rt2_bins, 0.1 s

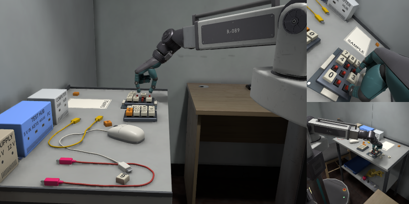R 328 -519 57, -2 0 -100, 94 -35 -2, 14, tips 15 23 122, 16 71 122, 7 33 80, -8 30 74, -18 31 67. Base. Camera 622 562 350, -28 -91 -29, -96 29 2

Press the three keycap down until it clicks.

0 123 130 129 130 134 128 217 128 128 128 128 128 128 128 128 129 128 128 128 128 128 128 128 128 128
